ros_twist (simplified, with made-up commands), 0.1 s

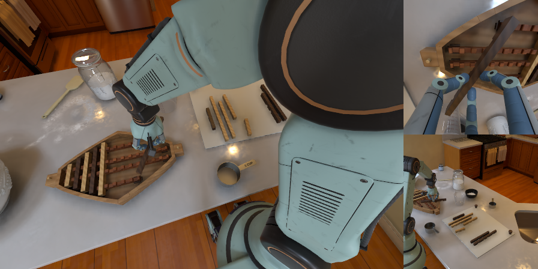R 347 281 101, 9 14 -99, 48 86 17, 25, tips 0 -12 148, 20 15 147, -21 14 147. Base. Camera 37 190 596, 49 -15 -86, -30 -96 0

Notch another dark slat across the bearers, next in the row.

twist: {linear: {x: -0.035, y: 0.271, z: -0.007}, angular: {x: 0.00, y: 0.05, z: 1.13}}
gripper: {position: 0.010}
thumb: {thumb_x: 0.000, thumb_y: 0.000, thumb_z: 0.000}
index: {index_x: 0.000, index_y: 0.000, index_z: 0.000}
middle: {middle_x: 0.000, middle_y: 0.000, middle_z: 0.000}
cmd_vel: {linear: {x: 0.000, y: 0.000}, angular: {z: 0.00}}
